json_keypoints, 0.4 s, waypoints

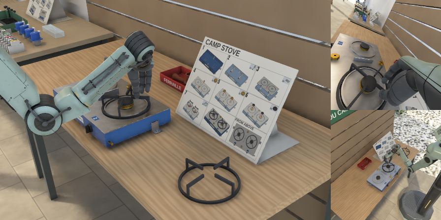R 594 -16 950, -1 13 -99, 62 78 10, 17, tips 19 38 148, 27 76 150, 4 73 149, -16 72 145. Base. Camera -80 -1112 1558, 52 71 -47, 79 -61 -6
{"arm": {"points": [594.9, -32.4, 1069.3, 582.8, -30.5, 948.6, 605.8, -1.9, 952.3], "thumb": [19.4, 38.5, 148.0], "index": [26.9, 75.8, 149.8], "middle": [4.1, 73.1, 149.2], "ring": [-16.1, 71.8, 144.6]}, "base": [0.0, 0.0, 0.000]}

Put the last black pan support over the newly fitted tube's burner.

{"arm": {"points": [583.4, -111.2, 1082.1, 569.6, -111.9, 960.9, 601.1, -81.2, 965.2], "thumb": [19.5, 34.4, 148.3], "index": [27.2, 78.6, 149.8], "middle": [5.1, 77.5, 149.7], "ring": [-16.0, 77.9, 145.5]}}
